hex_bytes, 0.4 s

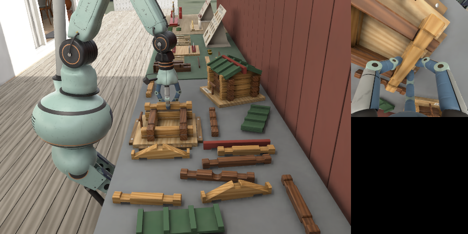R -52 520 1207, 0 100 -2, 2 2 100, 28, tips 0 -26 147, 16 12 145, -16 11 145. Base. Camera 604, -2 43 90, 100 5 0

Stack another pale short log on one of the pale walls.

8027FD866800800800E9380080080080D7FB80A7F47FC80A800800800
